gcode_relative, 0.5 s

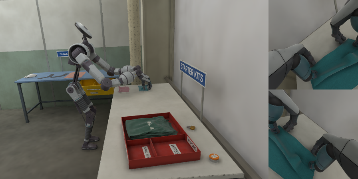R 827 -72 822, 1 0 -100, 99 16 1, 33, tips 21 32 153, 30 85 154, 6 86 154. L 835 114 822, 1 0 -100, -99 14 -1, 25, tips 21 -35 153, 30 -81 155, 6 -81 155. Base. Camera 641 -2422 1539, 1 96 -29, 100 -2 -4

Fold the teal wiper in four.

T1 G91 G1 X-2.6 Y-0.9 Z0.2 A0.0 B0.0 C0.0 S33.1
T1 M100 (thumb) 0.0 0.3 -0.6
T1 M100 (middle) 0.0 0.8 0.0
T2 G91 G1 X-4.0 Y0.6 Z-0.2 A0.0 B0.0 C0.0 S22.4
T2 M100 (thumb) 0.2 -1.5 -0.5
T2 M100 (index) 0.0 1.7 -0.5
T2 M100 (middle) 0.0 1.1 0.0
